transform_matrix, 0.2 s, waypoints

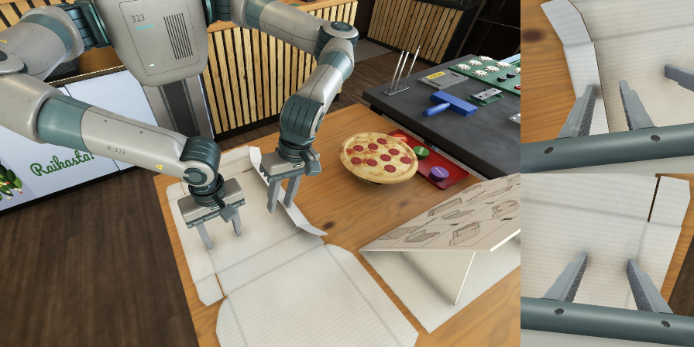R 670 -92 15, 1 0 -100, -4 -100 0, 65. L 674 72 39, -1 -19 -98, -4 -98 19, 40. Base. Camera 1011 -139 571, -63 30 -72, 49 87 -6
right matrix: 0.999 -0.037 0.010 0.670 -0.037 -0.999 -0.001 -0.092 0.010 0.000 -1.000 0.015; gripper: 0.065
left matrix: 0.999 -0.038 -0.009 0.674 -0.039 -0.980 -0.193 0.072 -0.001 0.193 -0.981 0.039; gripper: 0.040
base: 0.000 0.000 0.000

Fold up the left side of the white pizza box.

right matrix: 0.999 -0.038 0.007 0.669 -0.038 -0.999 0.002 -0.090 0.007 -0.002 -1.000 0.003
left matrix: 0.999 -0.036 -0.008 0.674 -0.037 -0.977 -0.211 0.070 -0.001 0.211 -0.977 0.019
